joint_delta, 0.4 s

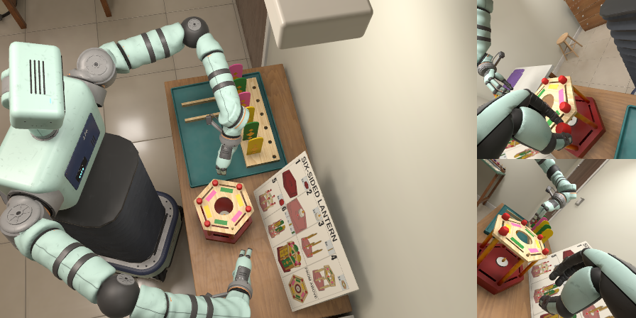R joints 103 45 -133 57 -135 -74 -89, 585 -162 200, -3 32 -95, 7 94 32, 25, tips 13 21 104, 18 58 105, 3 59 105. L joints 78 62 -76 103 127 -58 -27, 459 113 182, 0 0 -100, -1 100 0, 6, tips 13 -26 105, 13 -52 105, 5 -37 58. Torso joints 268. Base. Camera 601 -368 1439, -7 38 -92, 97 23 2

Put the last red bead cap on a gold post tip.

R500500500501500500499501t500500500i500500500m500500500 L570332487356467498584494t500494498i501506498m500500500 B500500500
